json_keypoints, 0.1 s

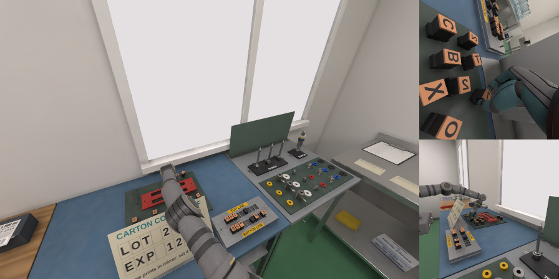R 498 38 38, -16 28 -95, -86 -50 0, 8, tips 13 24 104, 13 53 105, 6 36 60. Base. Head -26 31. Camera 21 119 742, 77 -38 -52, -45 -90 0
{"arm": {"points": [516.8, 4.5, 152.1, 509.8, 44.6, 38.4, 485.4, 30.4, 38.4], "thumb": [12.6, 23.9, 104.3], "index": [13.1, 53.2, 105.3], "middle": [5.7, 36.2, 59.7]}, "base": [0.0, 0.0, 0.000], "head": [-0.461, 0.546]}

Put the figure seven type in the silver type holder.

{"arm": {"points": [516.9, 4.8, 154.8, 506.5, 42.9, 41.1, 489.2, 32.8, 41.1], "thumb": [14.6, 38.4, 99.9], "index": [15.2, 38.8, 100.3], "middle": [5.7, 36.2, 57.5]}, "base": [0.1, 0.1, 0.000]}
